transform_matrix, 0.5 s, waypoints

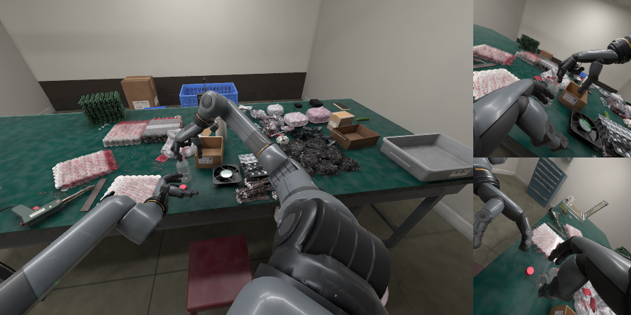R 575 -436 913, 1 0 -100, 73 68 1, 56, tips 17 11 125, 27 83 126, 6 85 125, -13 40 66. L 505 -342 874, -14 -87 -48, -99 16 0, 80, tips 17 1 123, 28 -94 125, 6 -95 125, -17 -95 121. Camera 101 -71 1337, 46 -65 -60, -82 -58 0
right matrix: -0.684 0.730 0.007 0.575 0.730 0.684 0.001 -0.436 -0.004 0.006 -1.000 0.913; gripper: 0.056; thumb: 0.017 0.011 0.125; index: 0.027 0.083 0.126; middle: 0.006 0.085 0.125; ring: -0.013 0.040 0.066
left matrix: -0.079 -0.988 -0.136 0.505 -0.470 0.157 -0.868 -0.342 0.879 -0.005 -0.477 0.874; gripper: 0.080; thumb: 0.017 0.001 0.123; index: 0.028 -0.094 0.125; middle: 0.006 -0.095 0.125; ring: -0.017 -0.095 0.121

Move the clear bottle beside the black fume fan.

right matrix: -0.500 0.866 0.004 0.655 0.866 0.500 0.005 -0.451 0.003 0.006 -1.000 0.918; gripper: 0.070; thumb: 0.017 0.003 0.124; index: 0.027 0.090 0.125; middle: 0.006 0.090 0.124; ring: -0.013 0.040 0.067
left matrix: -0.080 -0.987 -0.136 0.504 -0.470 0.158 -0.868 -0.342 0.879 -0.005 -0.477 0.874; thumb: 0.016 0.001 0.124; index: 0.028 -0.095 0.125
